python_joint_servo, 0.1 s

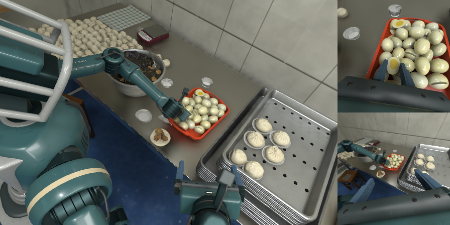R joints 5 67 56 122 -64 91 -18, 330 -348 1183, 65 61 -45, 74 -66 17, 110. L joints 87 3 -103 74 -134 85 90, 600 16 867, 63 30 -71, 25 -95 -18, 32. Torso joints 336. Base. Camera 74 -453 1651, 44 47 -76, 82 -57 12
right.servo_j([0.087, 1.169, 0.981, 2.130, -1.112, 1.581, -0.308])
right.gripper.move(0.110)
left.servo_j([1.513, 0.046, -1.806, 1.299, -2.334, 1.490, 1.572])
left.gripper.move(0.032)
torso.move(0.336)
base.move(0.000, 0.000, 0.000)

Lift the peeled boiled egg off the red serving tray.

left.servo_j([1.518, 0.046, -1.803, 1.304, -2.330, 1.497, 1.572])
